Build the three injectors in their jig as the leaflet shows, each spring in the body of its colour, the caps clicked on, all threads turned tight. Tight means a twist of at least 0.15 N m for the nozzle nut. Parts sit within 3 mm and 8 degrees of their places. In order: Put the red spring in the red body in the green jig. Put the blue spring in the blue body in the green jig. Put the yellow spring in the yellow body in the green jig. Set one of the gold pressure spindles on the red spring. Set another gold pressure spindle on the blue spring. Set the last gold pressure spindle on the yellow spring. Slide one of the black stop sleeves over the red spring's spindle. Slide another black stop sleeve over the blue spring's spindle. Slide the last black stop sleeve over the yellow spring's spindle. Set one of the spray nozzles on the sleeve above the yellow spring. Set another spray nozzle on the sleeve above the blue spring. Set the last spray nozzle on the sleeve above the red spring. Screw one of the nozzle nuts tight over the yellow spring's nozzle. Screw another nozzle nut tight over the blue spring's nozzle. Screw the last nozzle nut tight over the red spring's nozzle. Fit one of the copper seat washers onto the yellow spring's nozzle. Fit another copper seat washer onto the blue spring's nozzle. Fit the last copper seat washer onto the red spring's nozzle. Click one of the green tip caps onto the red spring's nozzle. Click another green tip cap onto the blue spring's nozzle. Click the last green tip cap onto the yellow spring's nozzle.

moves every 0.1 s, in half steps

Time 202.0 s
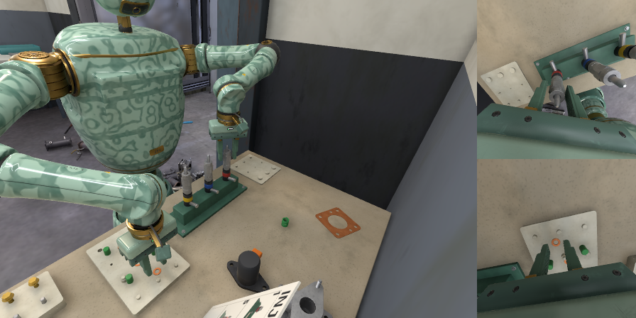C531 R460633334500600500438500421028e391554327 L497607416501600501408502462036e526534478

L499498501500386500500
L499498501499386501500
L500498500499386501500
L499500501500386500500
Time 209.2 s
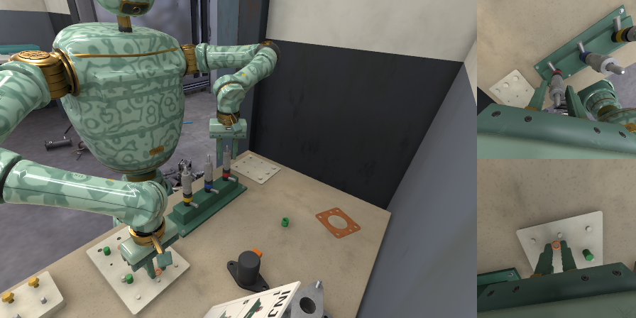C531 R460638334500600500438500422017e392557328 L497606416501600501402502482036e526534479

L499498499499388501500
R500500500 L500498500499384501500
L499500501500386500500
L499500501500386500500
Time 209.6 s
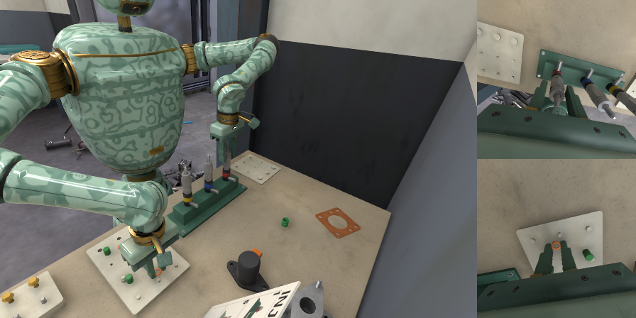C531 R460638334500600500438500422017e392557328 L497607416501600501439501421036e525528477

L500498500500386500500
L500498500500386500500
L499500499500394500500
L499500501500432500500
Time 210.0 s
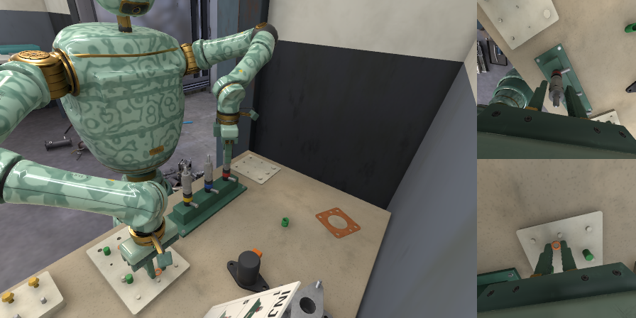C531 R460638334500600500438500422017e392557328 L497607416501600501523501403036e522520475

L499498501500474500500
hold
hold
L500500500500502500484
hold
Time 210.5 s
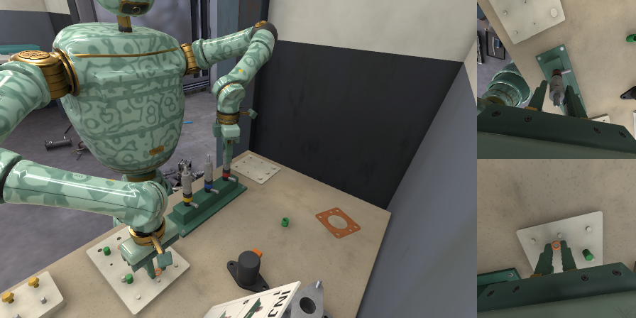C531 R460638334500600500438500422017e392557328 L497606416501600501527501404028e522519475

hold
hold
L500498500500508500500
L500498500500546500504
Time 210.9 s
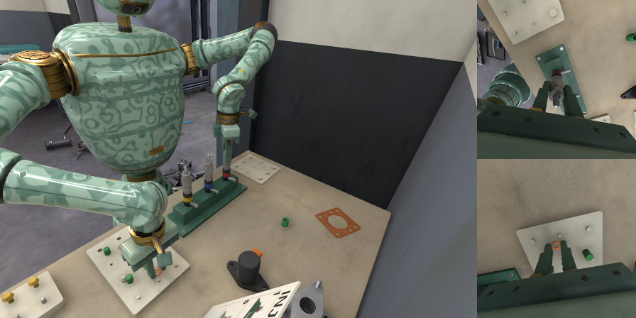C531 R460638334500600500438500422017e392557328 L497606416501600501527501404027e522520475

L500498500500588500500
L500498500500610500500
L499498501500614500500
L499498501500614500500
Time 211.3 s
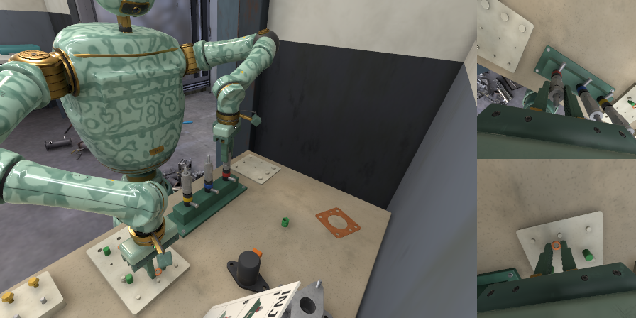C531 R461638334500600500438500422017e392557328 L497607416501600501455501411027e524526476

L499498501500614500500
L501498501501616501500
L501498501501614501500
L501498501500614500500
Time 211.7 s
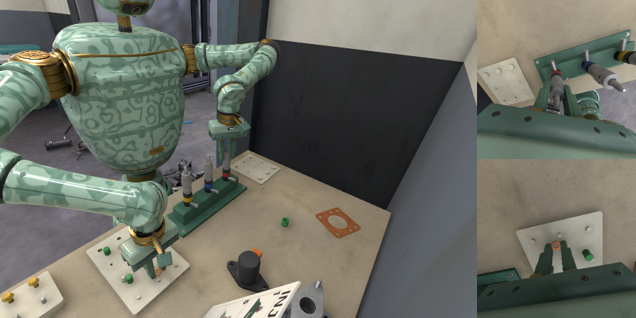C531 R460638334500600500438500422017e392557328 L496607416501600501404501474025e526533478

L501498501500614500505
L501498501500614500500
L501498501500614500500
L501498501500614500500
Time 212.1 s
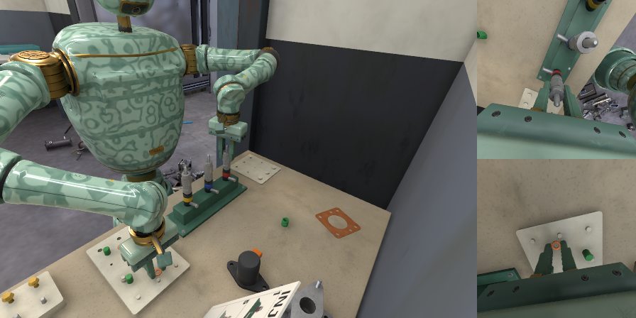C531 R460638334500600500438500422017e392557328 L496607416501600501416500554025e527540479

L501498501500616500500e503540506
L501498501500614500500
L501498501500614500500
L501498501500614500500
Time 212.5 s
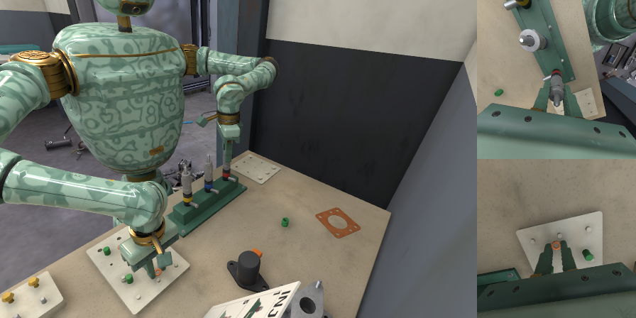C531 R460638334500600500438500422017e392557328 L496607416501600501484499599025e527548480

L501498501500614500500
L501498501500616500500
L501498501500616500500
L503498503500616500500
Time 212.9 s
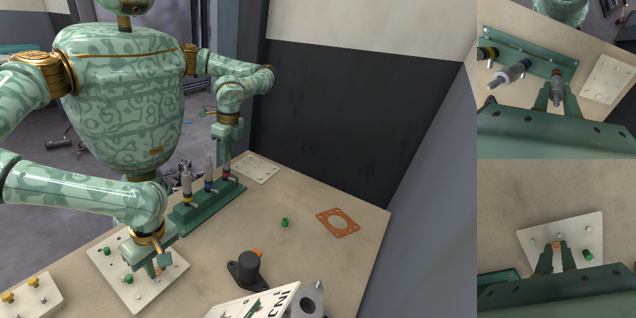C531 R460638334500600500438500422017e392557328 L496607416501600501554499584025e527555480

L501498504500614500500e494540503
L501498504500612500500
L503498503500614500500
L503498503500616500500
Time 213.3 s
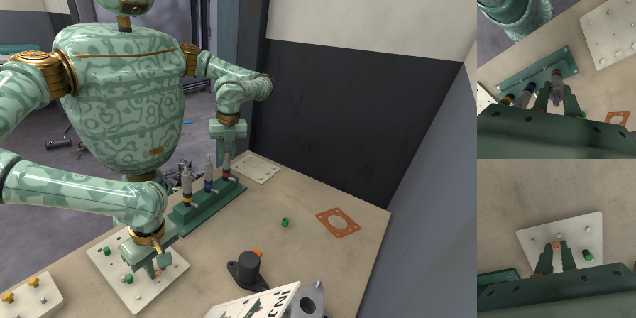C531 R460638334500600500438500422017e392557328 L496607416501600500600499506025e526562480

L503498503500614500500
L503498503500614500500
L501498504500612500500e487536495
L501498504500600500500
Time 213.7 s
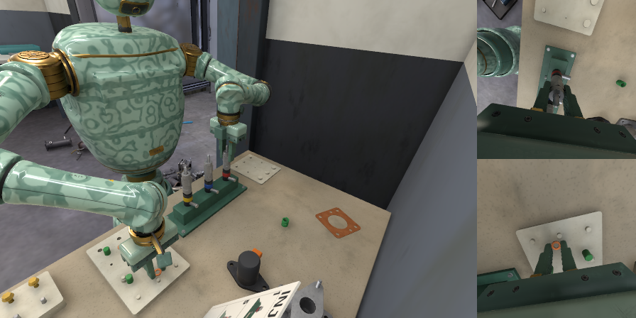C531 R460638334500600500438500422017e392557328 L496607416501600501572500430025e523569480

L503498503500584500500
L503498503500566500500
L501498504500552500500
L501498504500530500500
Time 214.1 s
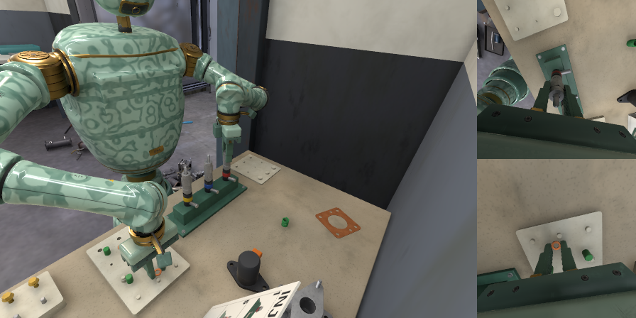C531 R460638334500600500438500422017e392557328 L496607416501600501529500404025e522574479

L501498504500512500500
hold
hold
L500500503500500500500
hold
hold
hold
L500500500
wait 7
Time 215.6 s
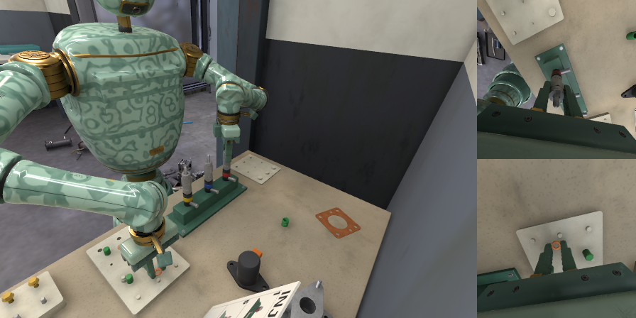C531 R460638334500600500438500422017e392557328 L496607416501600500525500403025e521574479

R500480500 L500500500500500500511
R500456503 L500496500
R504428516 L500480503500502500500
R505414534 L498458504
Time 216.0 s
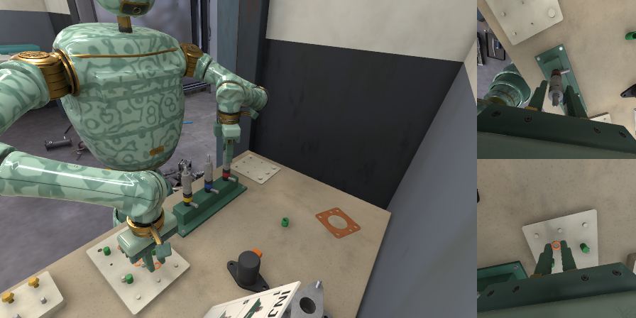C531 R461629336501600500438500422017e391553327 L497605416501600501524500403036e522573479

R510408551500500500500 L498432504
R511408564 L501414504500498500500
R512412571 L512414516500484500500
R514416575 L525428532500470500509
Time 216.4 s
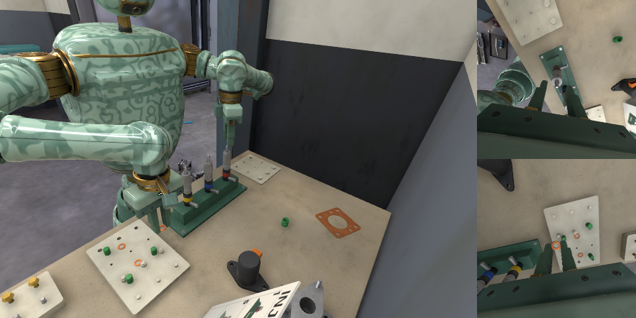C531 R463610348501600500438500422017e394543327 L498589417501600500528500404036e526557479

R518418580 L541446549501464501500
R518422582 L552464561501464501500
R516426587 L558480567500462500500
R516434590 L558490569500462500500
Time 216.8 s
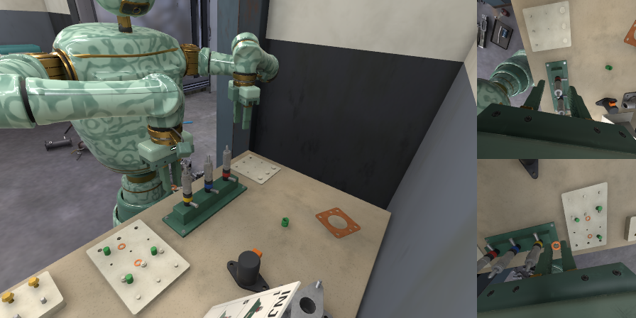C531 R466594365501600500438500422017e402535330 L508581429500600500553500415045e530548494

R516452590 L559498571500462500500
R516476584 L561502569500464500500
R511504555 L559508568500464500500
R505524526 L558512567501462499500
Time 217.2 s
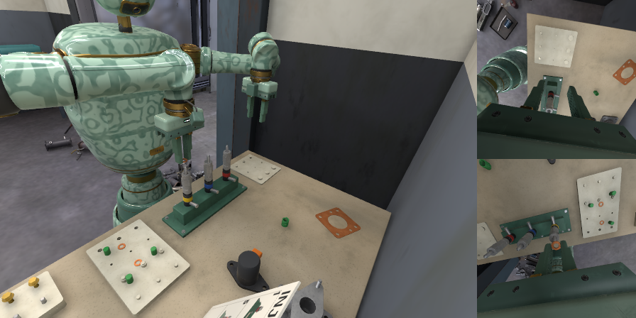C531 R469588382500600500438500422017e413532335 L520581444500600500574500433045e528548512

R500520508 L554516562501462499500
R499508501 L547518555500464500500
L533518540500464500500
L519516523501464499500
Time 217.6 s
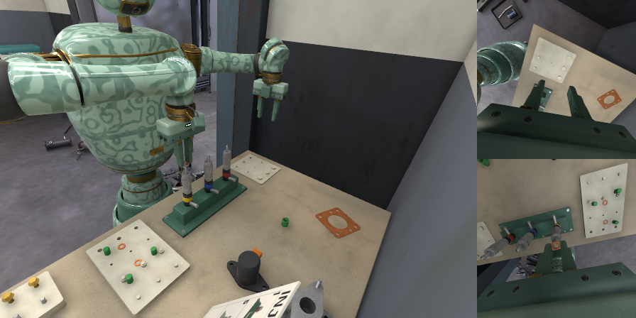C531 R469591383500600500438500422017e414533335 L530585454500600500588500452045e525549525

L508510509501478499500
hold
hold
L499498501500500500500
hold
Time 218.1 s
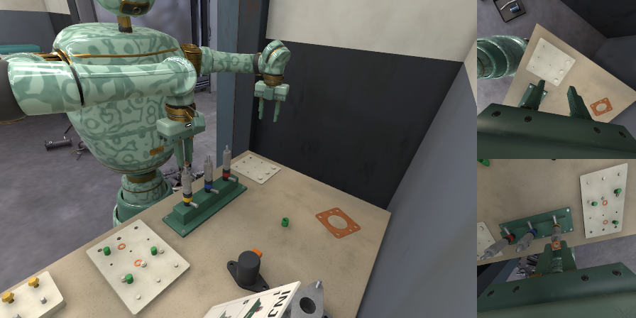C531 R469591383500600500438500422017e414533335 L531587456500600500593500464045e525549526

R499504501
R499508501
R499516501
R499522501
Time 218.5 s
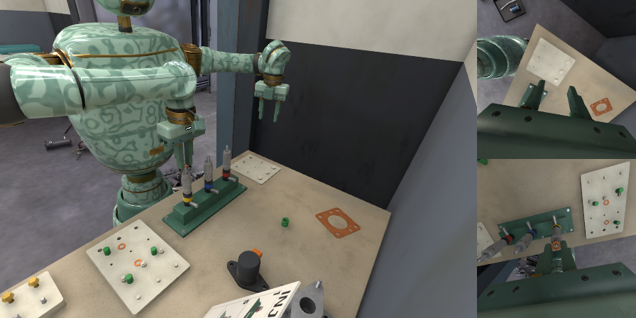C531 R469594383500600500438500422017e414535335 L531587456500600500593500464045e525549526

R499524501
R500524500
R500520500
R500514500
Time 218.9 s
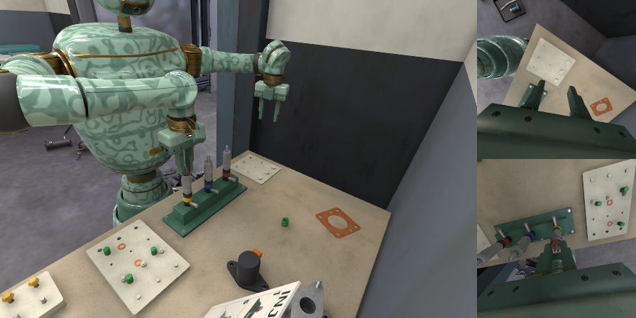C531 R470598383500600500438500422017e414537335 L531587456500600500593500464045e525549526

hold
R499502501
hold
hold
R497500500500500500511
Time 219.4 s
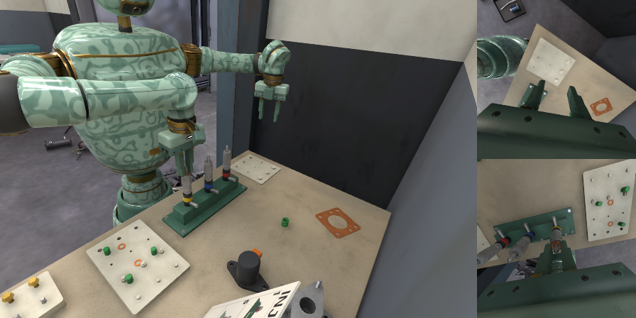C531 R469599383501600500438500422017e414538335 L531587456500600500593500464045e525549526

hold
R500500500
hold
R500494500
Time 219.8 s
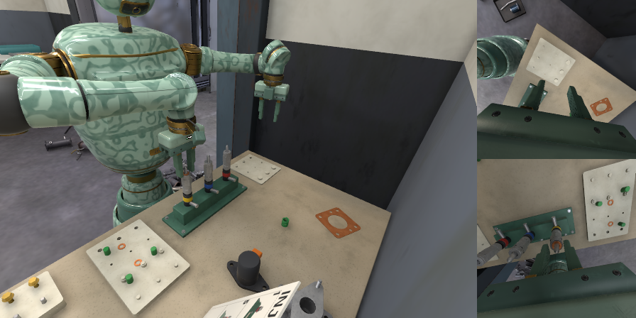C531 R469599383500600500438500422028e414538335 L531587456500600500593500464045e525549526

R499484501
R499470501
R499456501
R493454487500498500500e483478494
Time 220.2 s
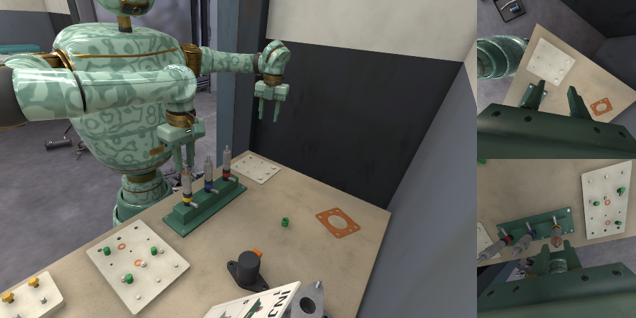C531 R469593383501600500438500422028e414535335 L531587456500600500593500464045e525549526

R481460463500494500500e464482485
R466474438501490501500e440486474
R455496421501488501500e424496470
R453516415500488500500
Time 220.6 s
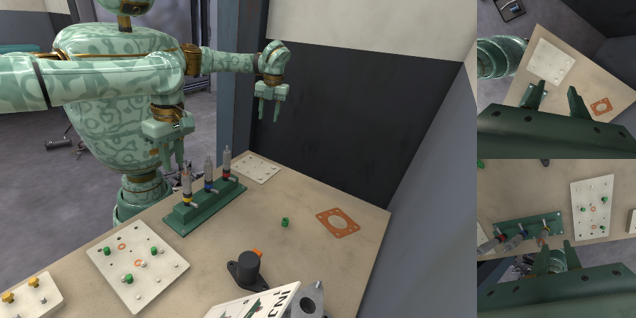C531 R463588371500600501443501418028e402532331 L531587456500600500593500464045e525549526

R454530414499488501500
R455544418499488501500
R458556424500488500500
R462566434499488499500
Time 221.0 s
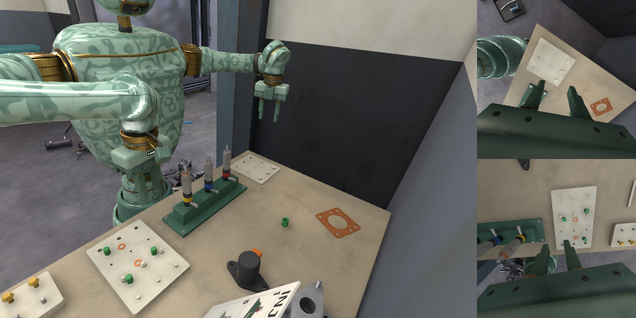C531 R454597354500600501450501413028e387536326 L531587456500600500593500464045e525549526

R468574440497488500500
R472584450499488501500
R478590460500488500500 L500500500
R482594470499488499500
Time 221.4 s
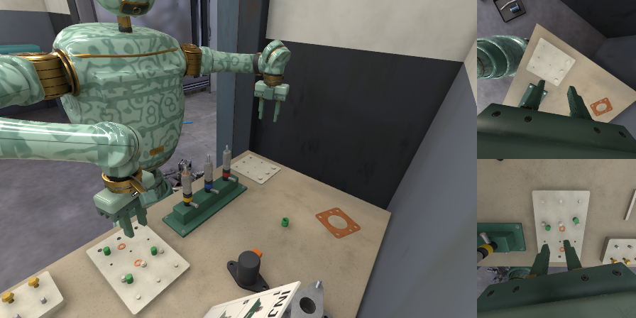C531 R449615342500600501459500409028e379544325 L531587456500600500593500464045e525549526

R489592480499490499500
R493578490499490499500
R497556497500488500500
R499528499500490500500
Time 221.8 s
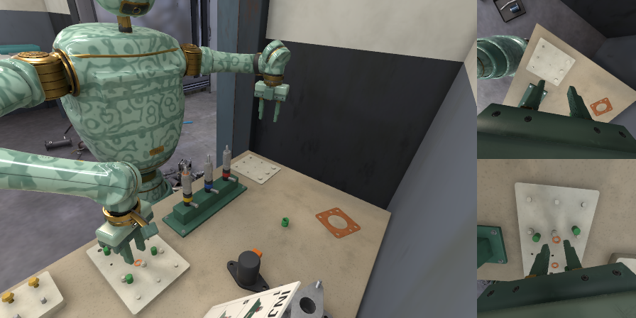C531 R447630339500600500465500406028e380551325 L531587456500600500593500464045e525550526

R499510501
hold
hold
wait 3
R501498501
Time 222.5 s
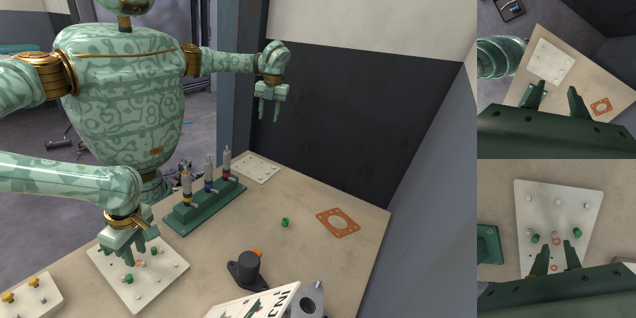C531 R447633339500600500468500405028e380552325 L531587456500600500593500464045e525549526

hold
hold
hold
R500510500
R500520500
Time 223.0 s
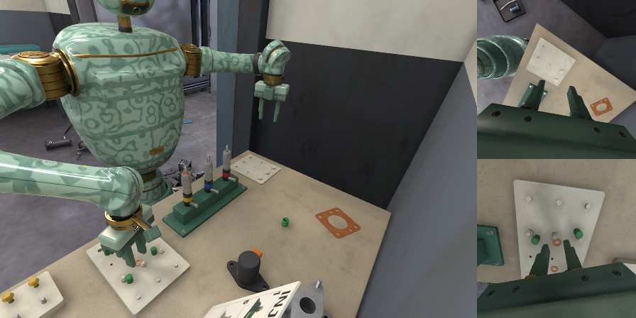C531 R447634340500600500468500405028e381552326 L531587456500600500593500464045e525549526

R499520499
R499516499499500499500
R499512501
R499508501
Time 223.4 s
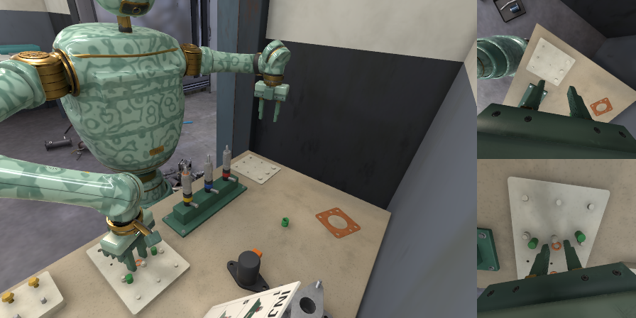C531 R447637339501600500468500405028e381554326 L531587456500600500593500464045e525549526

hold
hold
R500500500500500500485
hold
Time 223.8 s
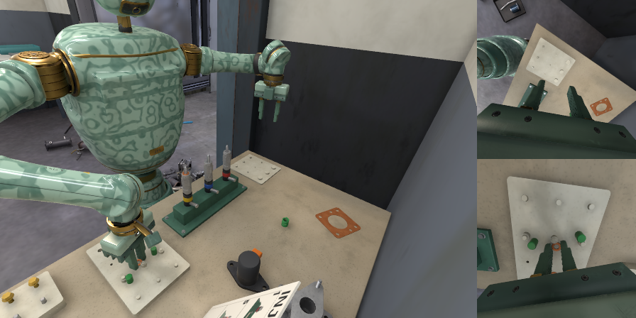C531 R447638339501600500468500405017e381554326 L531587456500600500593500464045e525549526

hold
hold
R500496500
R499478501
R500456503
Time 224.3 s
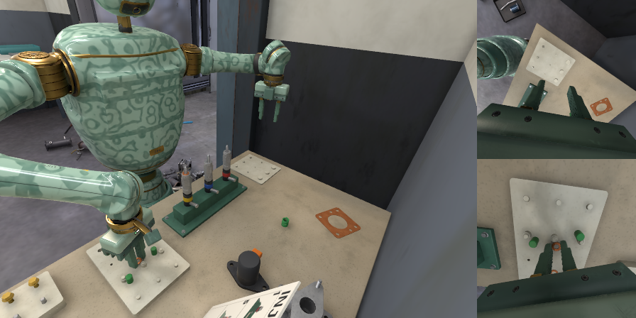C531 R447636339501600500468500405017e381554326 L531587456500600500593500464045e525550526

R504430507
R508412514
R516402529
R524402543
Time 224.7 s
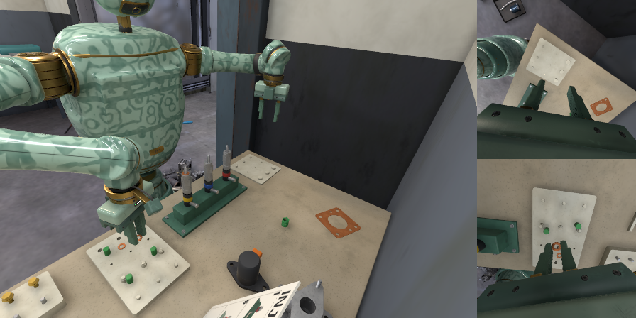C531 R450616344501600499468500405017e380546325 L531587456500600500593500464045e525549526

R533410555
R539418562
R544426569
R543430575
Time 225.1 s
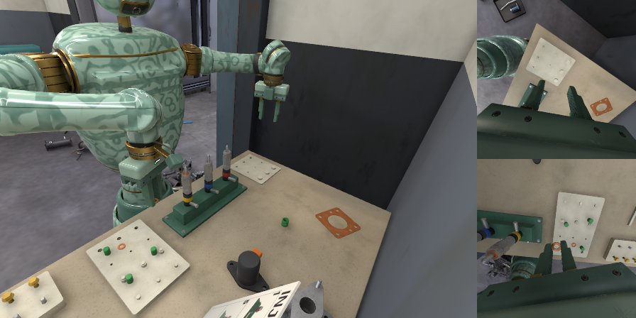C531 R458599357500600499468499405017e390537327 L531587456500600500593500464045e525549526

R548438579
R550444582
R552452583
R553458588
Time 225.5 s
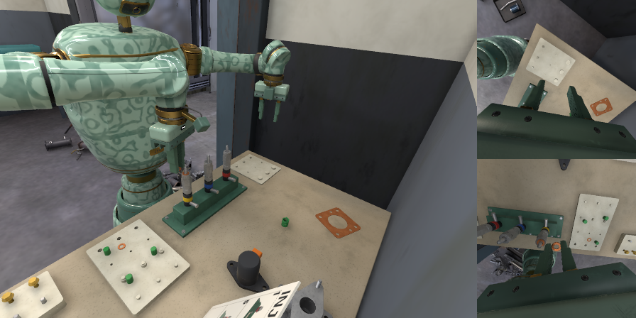C531 R467589373500600499468499405017e406531332 L531587456500600500593500464045e525549526

R554468592
R556480591
R553500588
R549520580
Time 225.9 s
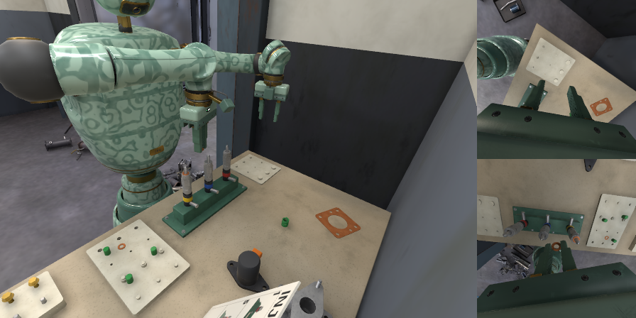C531 R479585392500600499468499405017e424528344 L531587456500600500593500464045e525549526

R531532553
R515534524
R503522506
hold
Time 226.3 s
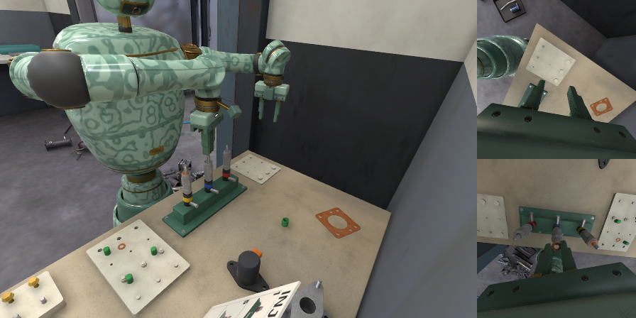C531 R483591399500600500468500405017e431532349 L531587456500600500593500464045e525549526

hold
hold
R499504499
R499510499e501514499
